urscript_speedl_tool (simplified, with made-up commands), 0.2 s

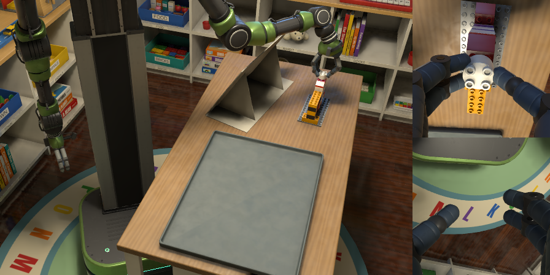R -577 1411 1451, 17 92 -35, 41 -39 -82, 45, tips 0 -32 145, 12 30 147, -12 30 147. L 474 1046 1606, -4 100 2, 92 4 -39, 21, tips 0 19 144, 12 -19 146, -12 -20 146. Base. Camera 1989, 1 65 76, 100 -1 0

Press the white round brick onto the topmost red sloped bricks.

right: speedl(in_tool([0.000, 0.000, 0.000, 0.00, 0.00, 0.00]), a=5)
right: rq_move(163)
right: set_thumb([0.000, 0.000, 0.000])
right: set_index([0.000, 0.000, 0.000])
right: set_middle([0.000, 0.000, 0.000])
left: speedl(in_tool([0.003, 0.002, 0.021, 0.00, 0.00, 0.00]), a=5)
left: rq_move(242)
left: set_thumb([0.000, 0.000, 0.000])
left: set_index([0.000, 0.000, 0.000])
left: set_middle([0.000, 0.000, 0.000])
set_base([0.000, 0.000, 0.00])
